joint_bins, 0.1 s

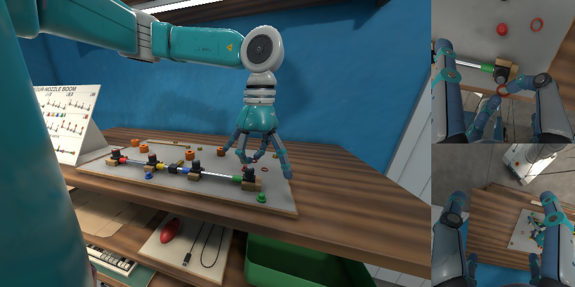R joints 123 34 -79 77 123 -98 -18, 418 -21 360, 0 0 -100, 0 100 0, 126, tips 0 -73 123, 72 0 123, 0 72 123, -72 0 123. L joints 82 64 -81 117 -90 79 69, 407 229 86, 0 1 -100, 100 -2 0, 15, tips 0 16 111, 87 0 116, 0 -13 111, -79 0 120. Torso joints 417. Base. Head 47 19. Camera 141 68 232, 64 69 -33, 73 -68 0

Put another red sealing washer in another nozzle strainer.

128 128 128 128 128 128 128 255 128 128 128 128 128 128 128 128 128 128 128 128 127 129 128 128 127 127 127 0 128 128 128 128 128 128 128 128 128 128 128 128 128 128 128 128 128 128
